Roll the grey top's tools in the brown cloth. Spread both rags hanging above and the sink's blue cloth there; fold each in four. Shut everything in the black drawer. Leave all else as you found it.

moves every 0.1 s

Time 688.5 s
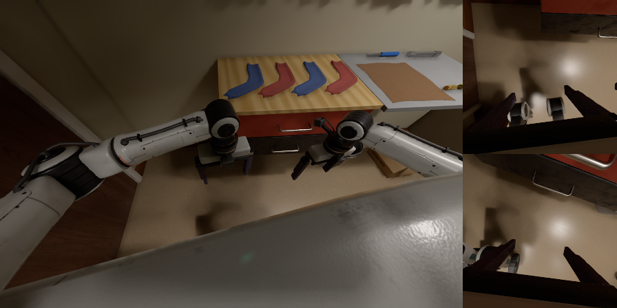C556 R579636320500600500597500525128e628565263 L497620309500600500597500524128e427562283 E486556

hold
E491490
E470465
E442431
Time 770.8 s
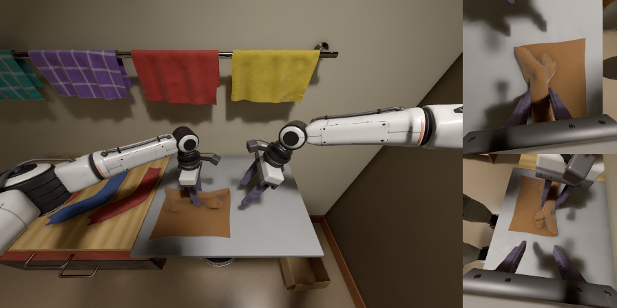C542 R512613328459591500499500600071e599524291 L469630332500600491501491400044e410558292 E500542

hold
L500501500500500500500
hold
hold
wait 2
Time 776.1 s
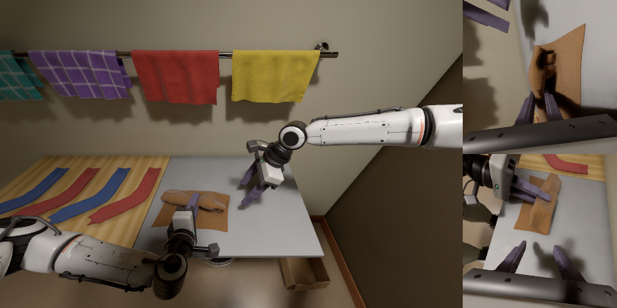C542 R512614328459591500499500600071e599524291 L469624330499540592500592460023e398576275 E500542

hold
hold
hold
hold
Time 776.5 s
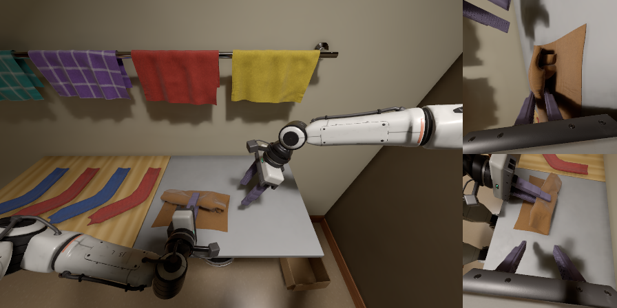C542 R512614328459591500499500600071e599524291 L469624330499540592500592460023e398576275 E500542

hold
hold
hold
R500500503500500500497 L500500503
R500500506501500500496 L500500508500499500500
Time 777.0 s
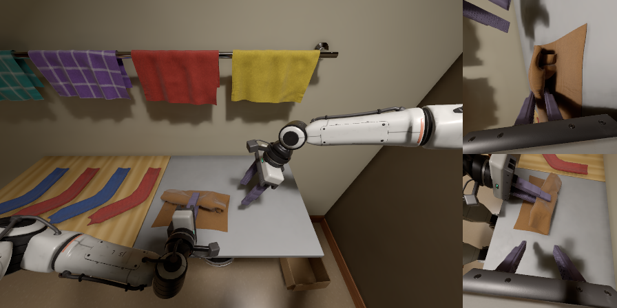C542 R512614328459591500499500600071e599524291 L469624330499540592500592460023e398576275 E500542

R501500508 L500500512
R501500510501500500496 L500500514
R501500512502500500500 L500499516500499500500
R501500514502500500500 L500499519
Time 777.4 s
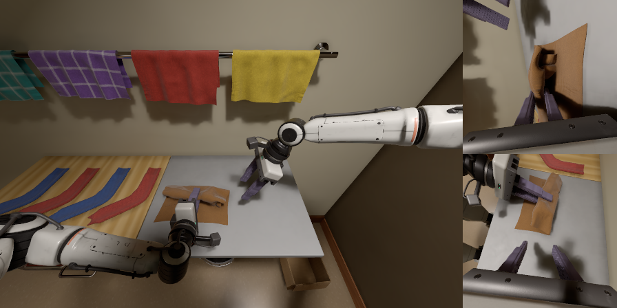C542 R512614333459591502499498600066e598525292 L469624336498540592501592460023e399575276 E500542

R501500515502500500500 L500500519500499500500
R501500514502500500495 L500500519500499500500
R501500514502500500500 L500500519499498500500e505495508
R501500514502500500500 L500499519e505494508
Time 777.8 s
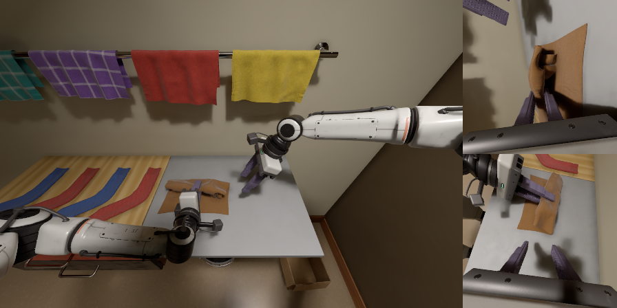C542 R513613339459591504499495600061e596527293 L469624345496541591502591460023e401574279 E500542

R501500513503500500500 L500499519500499500500
R501500513503500500496 L500499518500499500500
R501500513503500500500e496500502 L500499518500499500500
R501500512503500500500e496499502 L500500519
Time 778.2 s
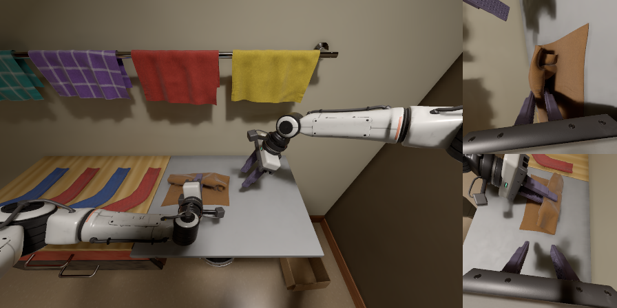C542 R513614344459591507499492600057e595528294 L469624352494541591503591459023e403572281 E500542

R501499512503501500500e498500501 L499500519500499500500
R501499512503500500496e498501501 L500500519499499500500
R501500512503500500500e498502501 L500500519499499500500
R501500512503500500500e498502501 L500499518
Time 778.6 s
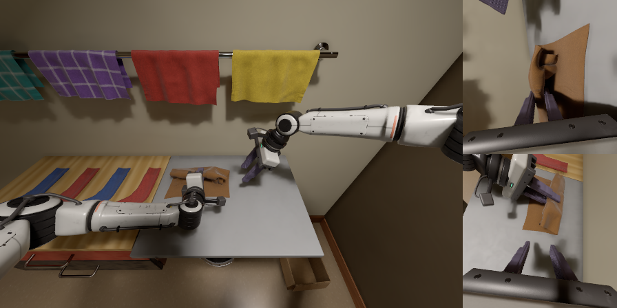C542 R514613350459591512499487599053e594528294 L469624362492542591503591458023e405571284 E500542

R501500511503500500500e498501501 L500500517500499500500
R501500510502500500497e497499501 L500500515
R501501507502500500500e498500501 L500500512
R500500506 L499499509
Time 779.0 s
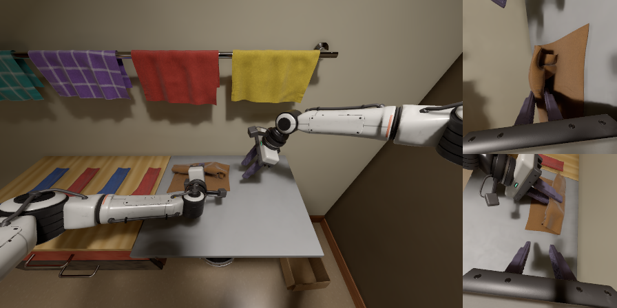C542 R514614354459590515499483599050e593529295 L469624369492542590504591458023e407570285 E500542

R500500503 L500499505
hold
hold
hold
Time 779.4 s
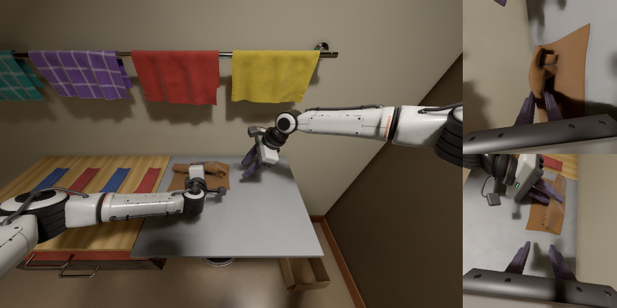C542 R514614355459590515499483599050e592529295 L469624370492542590504591458023e408570286 E500542

hold
hold
L500500500499500500500
L500500500496500500500
